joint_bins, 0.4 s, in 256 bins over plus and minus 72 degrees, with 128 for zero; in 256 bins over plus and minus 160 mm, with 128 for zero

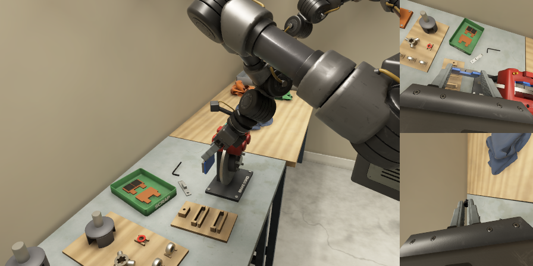R joints 130 25 -126 106 -50 -17 -132, 675 -197 411, 75 5 -66, -56 -47 -68, 11. L joints 119 10 -134 135 -74 -28 54, 504 240 245, 58 26 -78, 41 -91 0, 63. Torso joints 793. Base. Camera -22 751 687, 66 -59 -46, -68 -74 -3

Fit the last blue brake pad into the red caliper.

128 128 128 128 128 128 128 0 146 119 143 119 130 156 121 124 127 128 128 128
